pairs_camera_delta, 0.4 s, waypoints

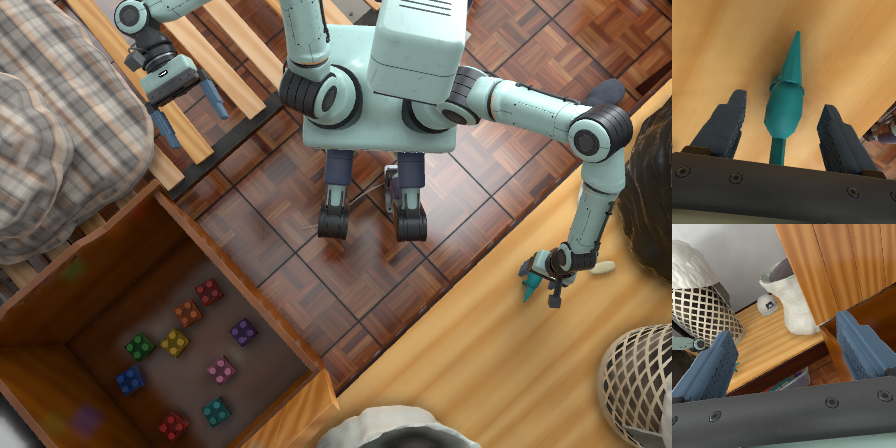R -250 -174 1180, 49 87 -1, -86 49 15, 94. L 499 131 1614, -8 28 96, -91 -41 4, 68. Camera 2103, 1 -16 -99

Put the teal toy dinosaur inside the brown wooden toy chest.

R: position x=+0 y=+0 z=+0 rotation rx=-0.1 ry=+0.0 rz=+0.0 | L: position x=-1 y=+5 z=+18 rotation rx=-0.1 ry=+0.1 rz=+0.0
